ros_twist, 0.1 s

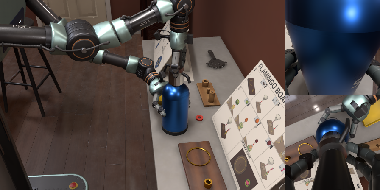R 667 -64 268, 0 0 -100, 31 95 0, 44, tips 0 -31 145, 12 31 146, -12 28 146. L 666 -62 94, 45 -85 -26, -88 -47 0, 92, tips 0 56 146, 12 -53 147, -12 -54 146. Base. Camera 526 -954 815, 2 81 -59, 100 -4 -3

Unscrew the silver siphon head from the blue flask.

right_twist: {linear: {x: -0.001, y: 0.002, z: 0.004}, angular: {x: -0.01, y: 0.02, z: 2.05}}
right_gripper: {position: 0.029}
right_thumb: {thumb_x: 0.000, thumb_y: 0.000, thumb_z: 0.000}
right_index: {index_x: 0.000, index_y: 0.000, index_z: 0.000}
right_middle: {middle_x: 0.000, middle_y: 0.000, middle_z: 0.000}
left_twist: {linear: {x: 0.000, y: 0.000, z: 0.000}, angular: {x: 0.00, y: 0.00, z: 0.00}}
left_gripper: {position: 0.077}
left_thumb: {thumb_x: 0.000, thumb_y: 0.000, thumb_z: 0.000}
left_index: {index_x: 0.000, index_y: 0.000, index_z: 0.000}
left_middle: {middle_x: 0.000, middle_y: 0.000, middle_z: 0.000}
cmd_vel: {linear: {x: 0.000, y: 0.000}, angular: {z: 0.00}}
